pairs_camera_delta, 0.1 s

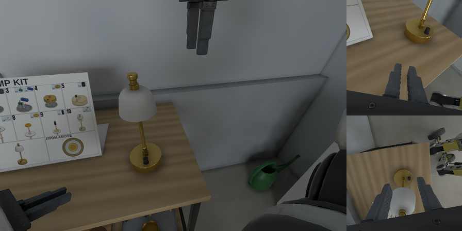R 49 -147 307, -1 81 59, 29 57 -77, 44. L -259 187 339, 46 1 89, 84 33 -44, 12. Base. Head -34 36. Camera 1244, 0 -81 -59

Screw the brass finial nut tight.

done
